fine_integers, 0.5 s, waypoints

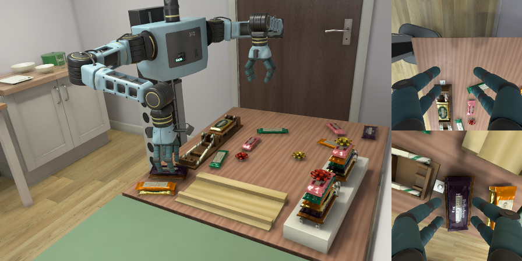R 464 -413 42, 1 0 -100, 61 -79 0, 48, tips 18 -32 131, 19 32 131, -19 32 131, -19 -32 131. L 403 140 170, 0 0 -100, 97 24 0, 53, tips 18 34 131, 19 -35 131, -19 -35 131, -19 34 131. Base. Camera 1193 -928 544, -69 60 -41, 68 72 -8
46449,-41317,4195,29745,10073,141,4776,1849,-3174,13056,1857,3221,13082,-1857,3242,13104,-1857,-3158,13069,40299,13968,16993,19304,24724,-23,5271,1850,3437,13076,1857,-3453,13105,-1857,-3477,13100,-1857,3449,13071,0,0,0

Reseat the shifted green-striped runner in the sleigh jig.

47328,-33483,7603,24706,20023,250,4914,1849,-3217,13057,1857,3204,13088,-1857,3221,13112,-1857,-3290,13071,40309,14008,16978,19299,24723,-22,5317,1850,3419,13075,1857,-3475,13106,-1857,-3549,13103,-1857,3511,13073,2,-13,1
